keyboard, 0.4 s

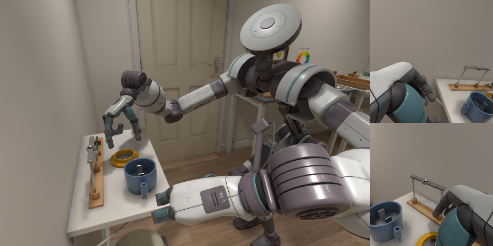R -218 381 680, 26 88 -40, -73 -10 -68, 58, tips 21 4 153, 21 112 155, 9 54 93. L -7 338 343, -27 71 65, 92 0 39, 36, tips 21 -30 154, 30 -86 155, 6 -86 155. Base. Camera 1352, 0 42 91, 100 -1 0

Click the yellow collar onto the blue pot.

R> a19 f11 w32 k4 e14 l6
